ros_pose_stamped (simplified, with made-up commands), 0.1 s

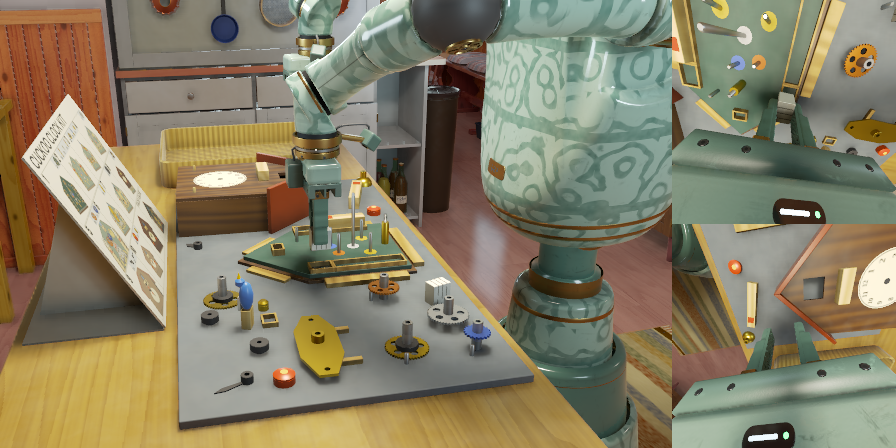R 401 -256 175, 1 0 -100, 100 10 1, 30. L 460 70 81, 0 0 -100, 1 100 0, 19. Base. Camera 641 1027 475, -20 -91 -36, -98 21 -1
right_pose: {position: {x: 0.4007, y: -0.2559, z: 0.1749}, orientation: {x: 0.672, y: 0.740, z: 0.004, w: 0.002}}
right_gripper: {position: 0.0298}
left_pose: {position: {x: 0.4604, y: 0.0704, z: 0.0806}, orientation: {x: 0.003, y: 1.000, z: 0.002, w: 0.000}}
left_gripper: {position: 0.0194}
base: {forward: 0.0000, left: 0.0000, turn_left: 0.000}

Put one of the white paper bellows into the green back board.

right_pose: {position: {x: 0.4002, y: -0.2552, z: 0.1753}, orientation: {x: 0.672, y: 0.740, z: 0.004, w: 0.002}}
left_pose: {position: {x: 0.4603, y: 0.0712, z: 0.0694}, orientation: {x: 0.003, y: 1.000, z: 0.001, w: 0.004}}
left_gripper: {position: 0.0169}
base: {forward: 0.0000, left: 0.0001, turn_left: 0.000}
